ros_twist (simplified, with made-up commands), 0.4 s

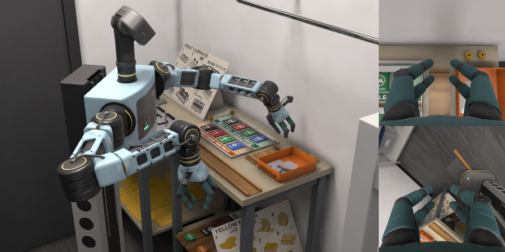R 364 -298 191, 17 0 -98, -98 0 -17, 30, tips 19 -23 131, 19 23 131, -19 23 131, -19 -23 131. L 563 428 88, 34 33 -88, 70 -72 1, 30, tips 19 23 131, 19 -23 131, -19 -23 131, -19 23 131. Base. Camera 636 -1456 1018, -22 87 -44, 97 24 -2

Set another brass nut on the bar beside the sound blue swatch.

right_twist: {linear: {x: 0.000, y: -0.002, z: -0.001}, angular: {x: 0.00, y: 0.00, z: 0.00}}
right_gripper: {position: 0.030}
right_thumb: {thumb_x: 0.000, thumb_y: 0.000, thumb_z: 0.000}
right_index: {index_x: 0.000, index_y: 0.000, index_z: 0.000}
right_middle: {middle_x: 0.000, middle_y: 0.000, middle_z: 0.000}
right_ring: {ring_x: 0.000, ring_y: 0.000, ring_z: 0.000}
left_twist: {linear: {x: 0.148, y: -0.046, z: -0.050}, angular: {x: 0.16, y: -0.17, z: 0.02}}
left_gripper: {position: 0.030}
left_thumb: {thumb_x: 0.000, thumb_y: 0.000, thumb_z: 0.000}
left_index: {index_x: 0.000, index_y: 0.000, index_z: 0.000}
left_middle: {middle_x: 0.000, middle_y: 0.000, middle_z: 0.000}
left_ring: {ring_x: 0.000, ring_y: 0.000, ring_z: 0.000}
cmd_vel: {linear: {x: 0.000, y: 0.000}, angular: {z: 0.000}}
